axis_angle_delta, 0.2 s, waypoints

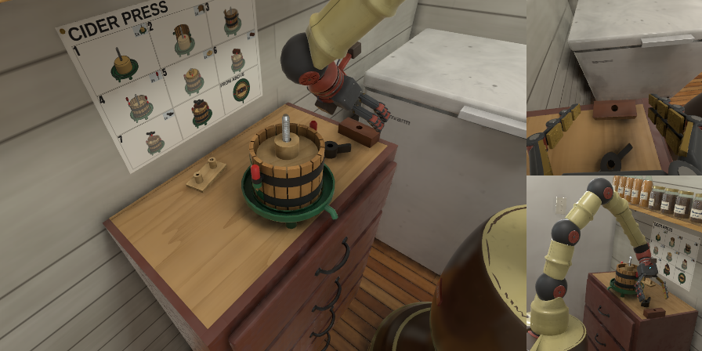R 467 -231 82, -30 -64 -71, -91 42 1, 122. Camera 405 435 493, 33 -65 -69, -92 -39 -7

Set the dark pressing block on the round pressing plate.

position: -0.6 -1.3 -4.1; rotation: 0.60 0.45 0.66 0.2
